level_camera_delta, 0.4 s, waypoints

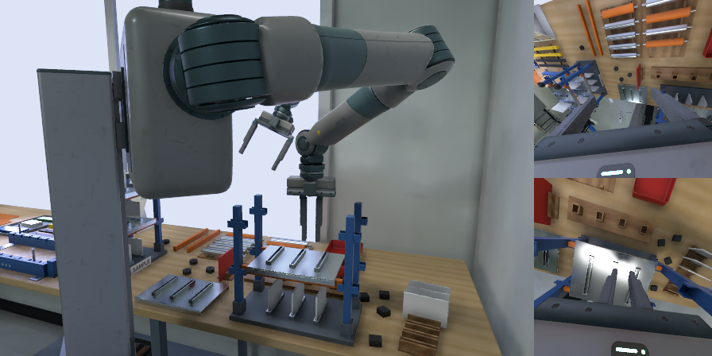R 121 325 958, 0 100 0, 97 0 -24, 26. L -34 148 1305, -48 86 -18, 85 41 -33, 128. Base. Camera 1342, 0 17 99, 100 0 0

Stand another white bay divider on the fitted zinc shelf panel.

R631477548501445501500 L500500500 B500500500
